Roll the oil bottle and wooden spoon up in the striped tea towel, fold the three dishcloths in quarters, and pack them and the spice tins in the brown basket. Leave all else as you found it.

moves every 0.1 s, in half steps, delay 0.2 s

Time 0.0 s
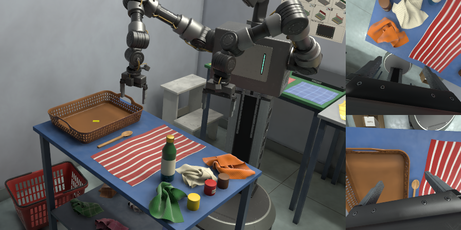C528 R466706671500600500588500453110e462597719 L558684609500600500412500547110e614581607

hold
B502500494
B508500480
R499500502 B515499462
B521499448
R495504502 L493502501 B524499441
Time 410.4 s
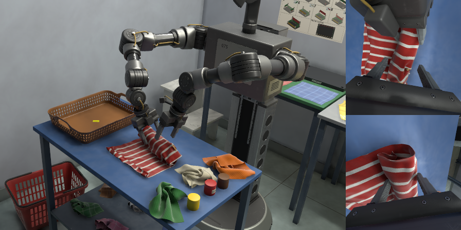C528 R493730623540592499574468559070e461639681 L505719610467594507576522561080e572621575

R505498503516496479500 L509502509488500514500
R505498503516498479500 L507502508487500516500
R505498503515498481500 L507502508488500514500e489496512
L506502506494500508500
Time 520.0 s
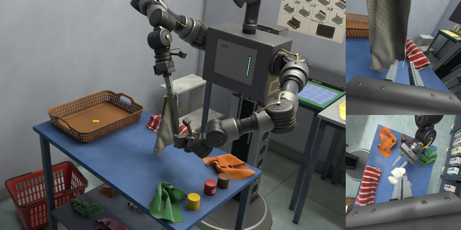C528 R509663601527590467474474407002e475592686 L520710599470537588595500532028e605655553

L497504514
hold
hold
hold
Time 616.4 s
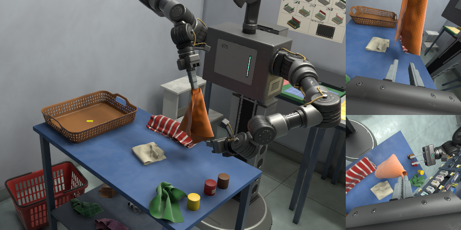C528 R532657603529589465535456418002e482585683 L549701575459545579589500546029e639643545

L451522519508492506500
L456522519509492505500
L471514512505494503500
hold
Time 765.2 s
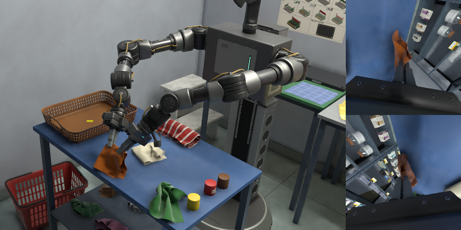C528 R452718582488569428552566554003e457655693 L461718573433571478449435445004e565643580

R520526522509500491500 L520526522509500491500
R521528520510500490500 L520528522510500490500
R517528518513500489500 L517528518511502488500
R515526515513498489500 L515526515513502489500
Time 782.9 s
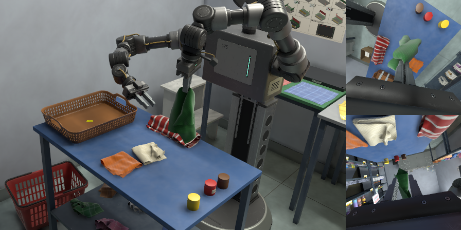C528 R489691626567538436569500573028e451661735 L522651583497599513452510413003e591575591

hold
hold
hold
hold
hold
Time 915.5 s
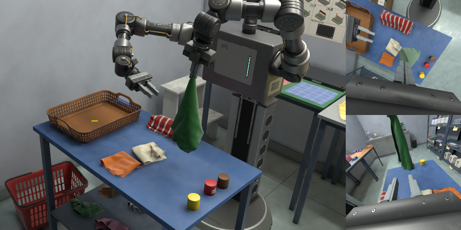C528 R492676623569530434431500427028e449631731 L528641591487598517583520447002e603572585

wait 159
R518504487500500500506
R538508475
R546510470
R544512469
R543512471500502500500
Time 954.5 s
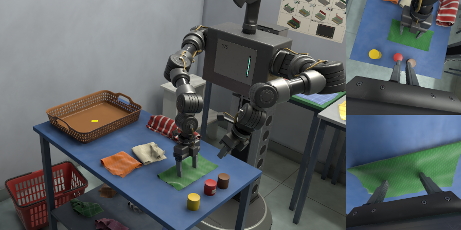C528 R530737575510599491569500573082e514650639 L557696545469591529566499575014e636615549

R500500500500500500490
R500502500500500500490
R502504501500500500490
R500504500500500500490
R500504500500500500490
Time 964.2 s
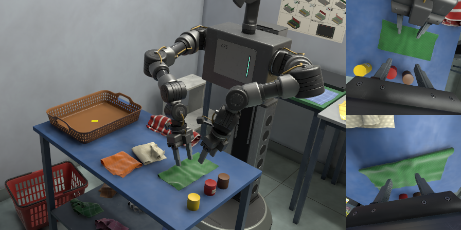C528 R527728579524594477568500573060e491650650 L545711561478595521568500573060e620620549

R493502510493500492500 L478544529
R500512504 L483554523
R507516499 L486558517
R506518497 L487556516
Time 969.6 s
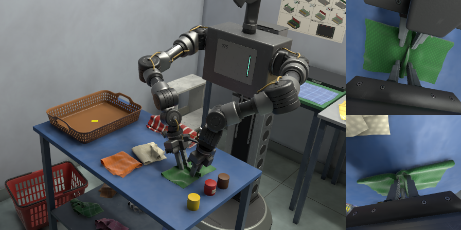C528 R527737581532590470568500573019e484660657 L537737572481597518569500573013e602637552

R497504501500500500495 L501504498500500500495
L501504498500500500495
hold
hold
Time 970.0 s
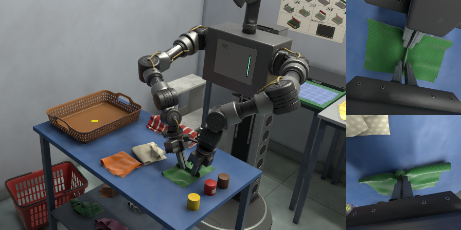C528 R527737581532590470568500573004e484660657 L537737572481597518569501573005e603637552

hold
R498504499502500501500
L502506501501500498490
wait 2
L503504499
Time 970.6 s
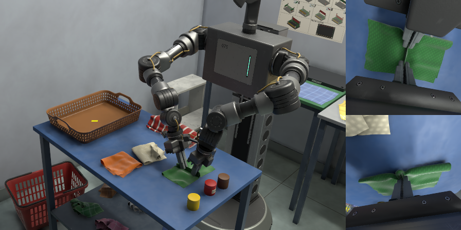C528 R527737581532590470568500573004e484660657 L537737572481597518569500573004e603637552

hold
hold
L500506500
hold
L501504498
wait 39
R497488501 L500490500
R497474501 L501476498
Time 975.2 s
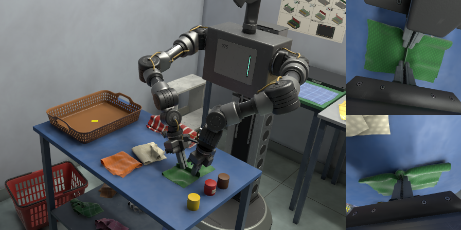C528 R527737581532590470568500573004e484660657 L537737572481597518569500573004e603637552

R499464502 L501466498
R501464503 L502464501
R499466502 L501464503
R496468503 L499468502
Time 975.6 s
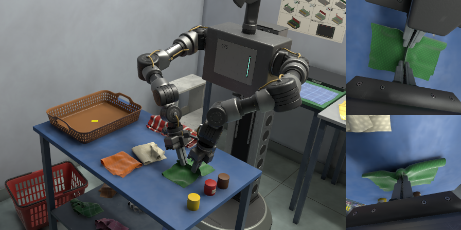C528 R527731581532590470568500573003e483657657 L537732571481597518569500573004e604634552

R496470503 L497470501
R496470503 L499470502
R498470504 L499470502
R498470504 L499472502
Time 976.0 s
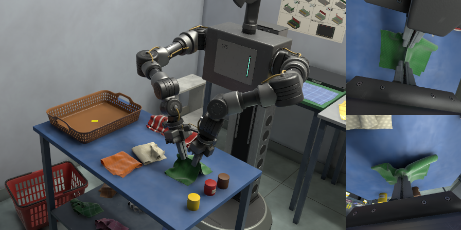C528 R527724581532590470568500573003e482653658 L536725572481597518569500573004e605630552

L499482502
R497494501 L500494500
hold
hold
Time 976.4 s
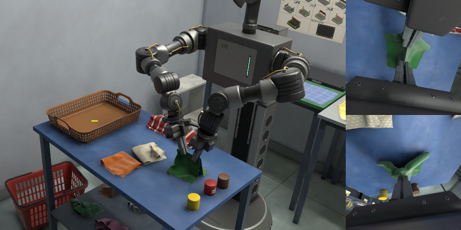C528 R526720581532590470568500573003e481650658 L536720572481597518569500573004e605626552

hold
R498488504496502503500 L497486501495500504500
R494476503492502507500 L495474502492498507500e508474502
R494470503491500509500 L495468502489500508500
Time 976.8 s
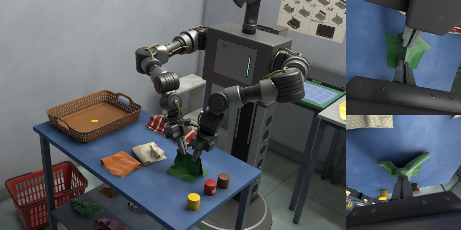C528 R526719581532590470568500573003e481650658 L536720572481597518569500573004e605626552

R494468503491500509500 L496468503489500508500
R492468502491500509500 L495468502491500509500
R493472501491500509500 L491472500491500509500
R484476496486500513500 L484476496486500513500
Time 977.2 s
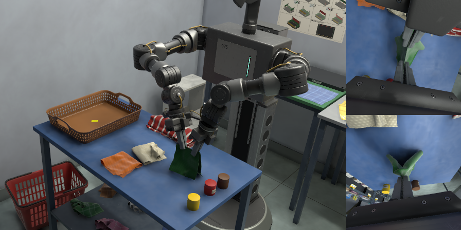C528 R525713582526589463569510572003e478647660 L535713573475596511568510573004e607621553

R472480492482500517500e486480513 L475480491482500517500
R469482490481500519500 L472480489479500518500
R472482489481500519500 L471482487479500518500
R470482488481500519500 L471482487478500520500
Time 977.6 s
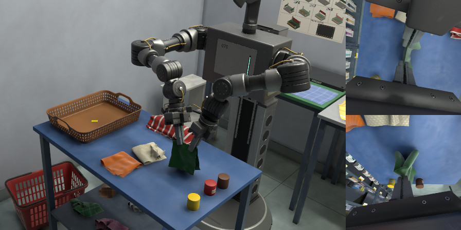C528 R521708581517587453567525570003e475643663 L531708571465594500566525571004e609618553

R468484487481500519500 L471482487478500520500
R471492487481500519500 L472490485481500519500
R472500485481500519500 L475500484482500517500
R474504481482500517500 L476504481482500517500
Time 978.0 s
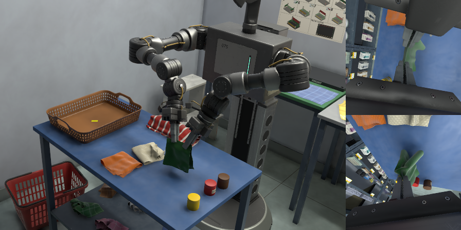C528 R515704578505581441562544565003e473641666 L524704569452587486562544565004e608617553

R475504482482500517500 L475504480482500517500e494516499
R475506484482502517500 L475504480481498519500
R475504484483502516500 L477504483482498517500
R484502491490500510500 L487502491488500509500
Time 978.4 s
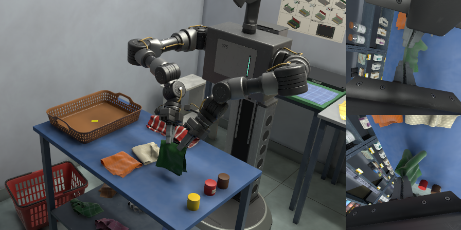C528 R509705574495572431555560558003e471644668 L519705565441577475555560558004e607621553

L496502495
R500502500
hold
R500500500
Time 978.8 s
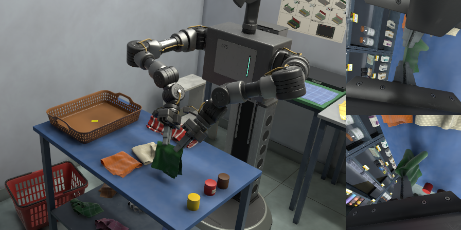C528 R506705572491567426551567554003e470647669 L516705563437572470551567554004e606624553

hold
hold
hold
hold
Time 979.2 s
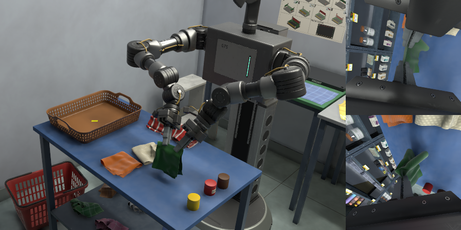C528 R506706572491567426551567554003e470647669 L516706563437572470551567554004e606624553

hold
hold
hold
hold
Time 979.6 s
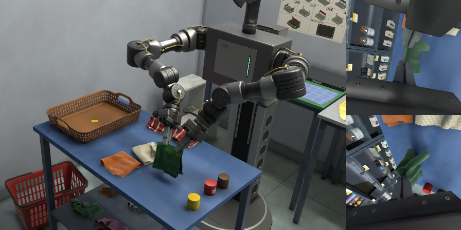C528 R506705572491567426551567554003e470647669 L516706563437572470551567554004e606624553

hold
hold
hold
hold
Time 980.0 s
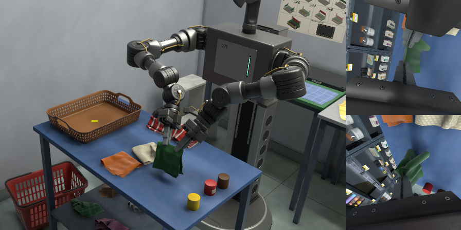C528 R506705572491567426551567554003e470647669 L516706563437572470551567554004e606624553

hold
hold
hold
hold
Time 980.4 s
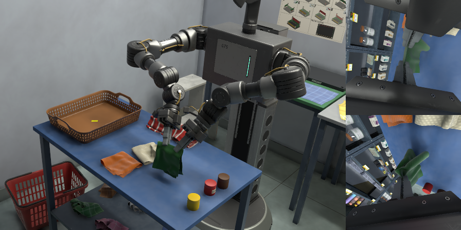C528 R506706572491567427551567554003e470647669 L516706563437572470551567554004e606624553

hold
hold
R500512500 L501510498
R498522499 L499522497
R499528497 L499530497
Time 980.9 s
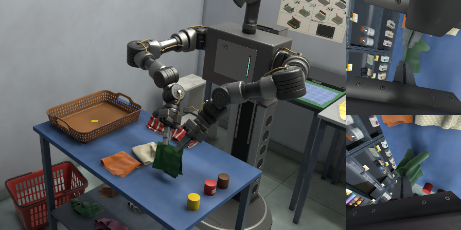C528 R506706572491567426551567554003e470648669 L516706563437572470551567554004e606625552

R498526499497500501500e498514504 L500528500
R509520509 L509518509502500501500
R517510518 L517510518
R522506523 L522506523
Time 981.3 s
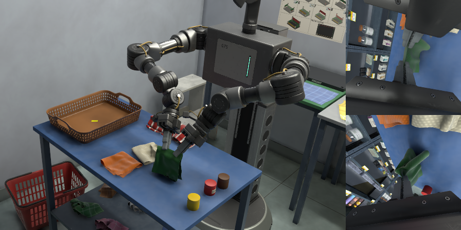C528 R506711572490567426551567554003e470650669 L516711563437572470551567554004e605629552

R522506523 L522506523e500500500
R520506522 L520506522e499494502
R518506521 L518508521
R519508519 L517508518
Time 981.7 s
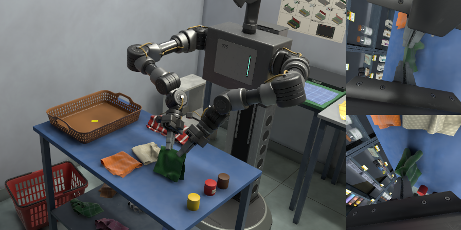C528 R510713576490566426551567553003e470652670 L520713567437572471551567555004e606630552

R519508519 L519508519
R519508519 L519506519
R517506518 L517506518
R509504512 L509504512
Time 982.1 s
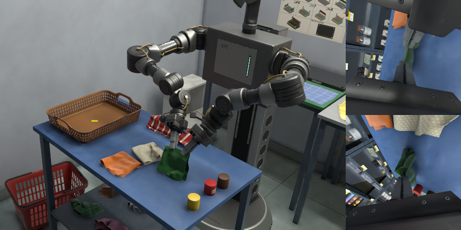C528 R514715580490566426551567553003e470654670 L524715571437572471551567555004e606630552

L504502505
R500500500
hold
hold
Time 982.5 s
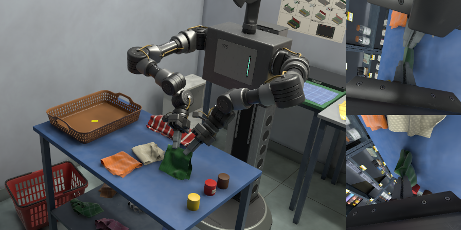C528 R517716583490566426551567553003e471655670 L526716574437572471551567555004e606631552

L500500500
hold
L500502500
hold
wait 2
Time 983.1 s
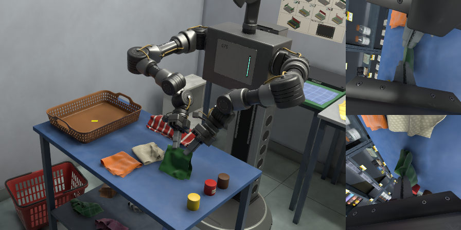C528 R517716583490566426551567553003e471655670 L526716574437572471551567555004e606631552

hold
R509506509503500499500 L510504507
R516510517 L517510516
R518512521503498499500e501502498 L519512519501500498500
R518514521504498497500e501502498 L518512521502500496500
R518514521e504506497 L518512521
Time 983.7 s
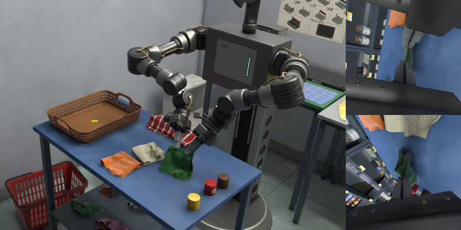C528 R518717584491567427551566554003e471655669 L528717575437572471551567555004e606632552

R518514521504500497500 L518514521502500496500
R516514517505500496500 L516516517505502496500
R514518517506500494500 L515518515506500494500
R512520516507500495500 L513518514506500494500e494502503
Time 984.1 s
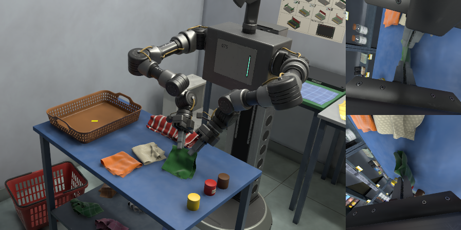C528 R522719589493569428552564556003e472656669 L532720580439574472552565556004e604633552

R512518516507500495500 L513518514506500494500e496504503
R513518514508500493500 L513518514507500495500e498506499
R513518514508500493500 L514518512508500493500
R513520514509500491500 L514520512510500490500
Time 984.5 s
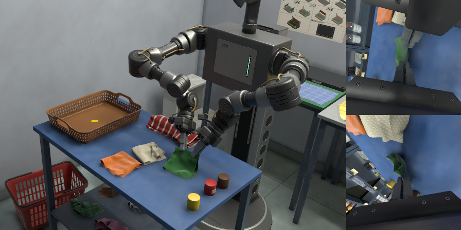C528 R525723592496572431555559559003e472658669 L535724583442577475555560558004e603634552

R513524514513500489500 L511524513511500488500
R510524515514500487500 L511526513513500489500
R509522512511500488500 L512524511513500489500
R507514508508500493500 L508514506509500491500
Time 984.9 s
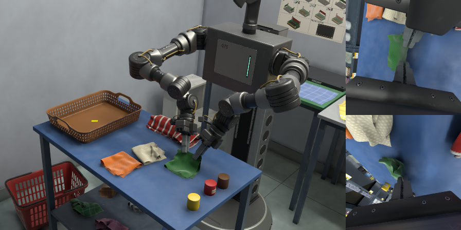C528 R528728595501578437559551563003e473661669 L538728586447583481559552562004e602635552

L504504502
hold
hold
R500500500500500500515 L500500500500500500514
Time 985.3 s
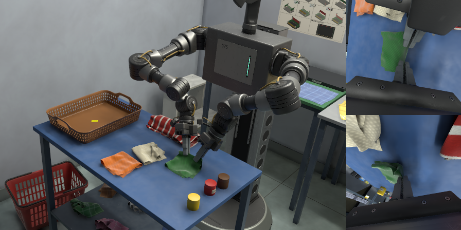C528 R530731597505581442561544566003e473662669 L539732587452587487562544565004e603637552

hold
hold
hold
hold
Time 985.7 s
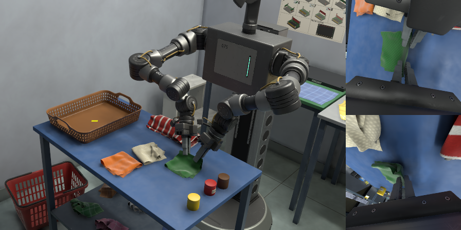C528 R530731597505581442561543566016e473662669 L539732587452587487562544565016e603637552

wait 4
R503492504498502499500 L504492505
R507484508 L509484509
R509482509 L509480512
R510480510 L511478513
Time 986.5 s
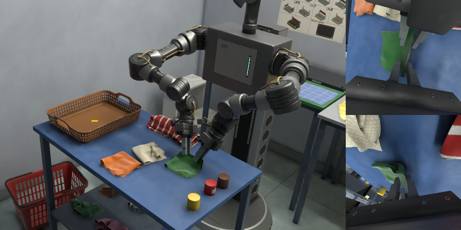C528 R530731597505581441562544566018e473662669 L539731588452587487562544565018e603636552

R512472511 L511472513501500498500
R513466514504500497500 L512468516502500496500
R515464515e501456485 L515464515503500495500
R513464514504500497500e505458487 L515464515
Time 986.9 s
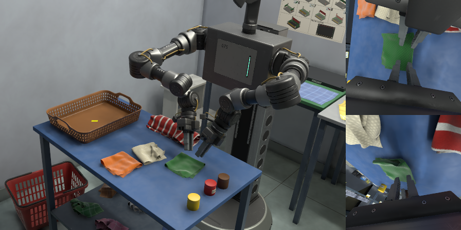C528 R532726599505581441562544565018e473658668 L542726590452587487562544565018e602632553

R509478509 L509476509
R503494504
L499502502501500498500
hold
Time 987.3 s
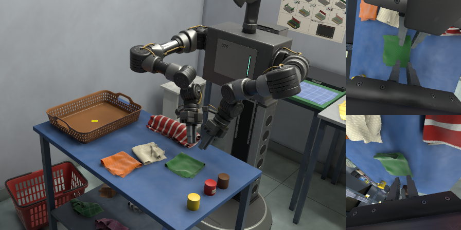C528 R535719602507582443563541566018e474651665 L545719593454588488563542566018e601624554

L500500500
hold
hold
R501498498
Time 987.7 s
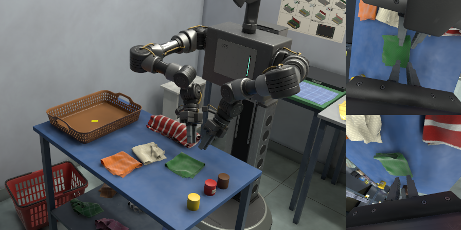C528 R534719602507582443563541566018e474651665 L544719593455588489563541566018e601624555

hold
hold
R502500501
hold
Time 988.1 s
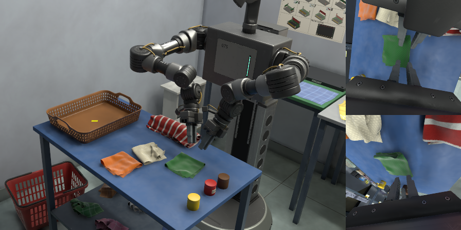C528 R535719602507582443563541566018e474651665 L544719593455588489563541566018e601624554

hold
R486494504510508494532 L500494496510498499540
R475486509520516488500 L501490489520496497540e544496485
R470482509524520485500 L501486485523494494540e552492483
R469482511524520485500 L500486487523494494540
R467484512524520485500 L499488488523496494540
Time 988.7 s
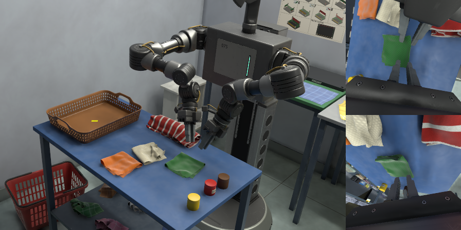C528 R532718603507585449568533565019e473648666 L544718592456590494562535570018e606623553

R468484510524518485500 L499488488522496493540
R469484511524518485500 L500488487522496493528
R468486510524520485500e493456510 L500490487521496495500
R451496510518524492500e487462516 L492494485517498498500
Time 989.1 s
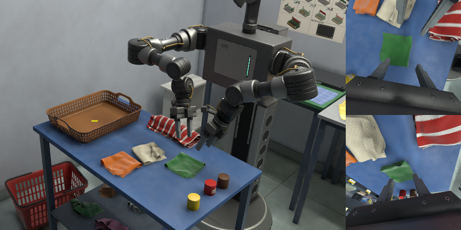C528 R525714605511592463580514558050e471643668 L545716589460591508561520577076e615623550

R435508511511528497500e480490525 L483496484510500499500
R425516512507530499500e478502529 L477498483507500499500
R423518513506530501500e478506529 L476500485507502499500
R425514512506530501500 L479500484507502499500
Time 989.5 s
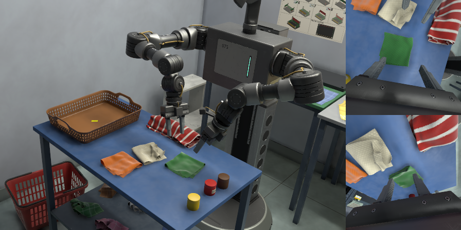C528 R515713607512596473590501544050e468637671 L543714586462591518560509580090e620624549

R434514510506528501500 L482500483507502499500
R460510508504518500500 L490500490
R485504503
hold
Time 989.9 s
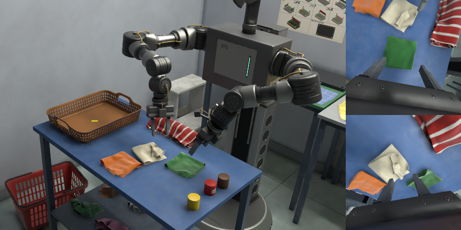C528 R499717610506597476597500523050e464639677 L538714582463590524561504579090e618626549

R502498501499500502500
hold
hold
R485512490510488503504e513484480
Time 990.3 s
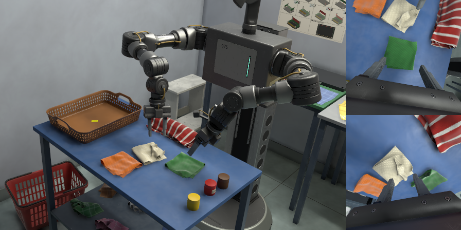C528 R497717610505597476598500520050e464639678 L538714582463590524561504579090e618626549

R469522481517476507500e528474461 L500500500
R461524475520470509500e539478448
R463524476520472509500e545486445
R462526477520472509500e552486442
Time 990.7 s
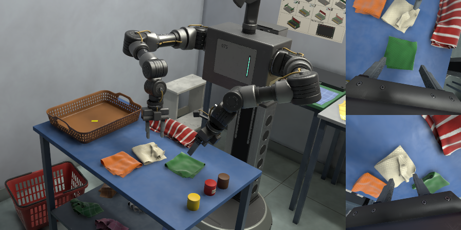C528 R494719608504598483596501529053e467636673 L538714582463590524561504579090e618626549

R466526479519472508500e556490442
R478540486512482504500e541512458
R493554496
R499540502
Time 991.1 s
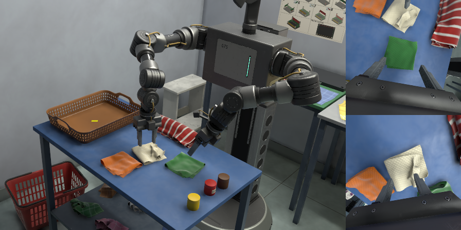C528 R486725603501600499587500549054e478634661 L538714582463590524561504579090e618626549

hold
hold
hold
hold
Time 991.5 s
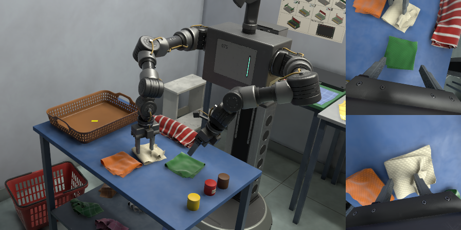C528 R485733603501600500586499551054e480638658 L538714582463590524561504579090e618626549

R500504500
R500510500499500502500
R500512500
R500510500
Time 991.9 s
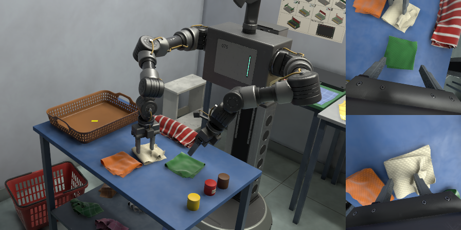C528 R485733602501600500586499551054e480639658 L538714582463590524561504579090e618626549

R500510500
R500512500
R502512501
R502510501
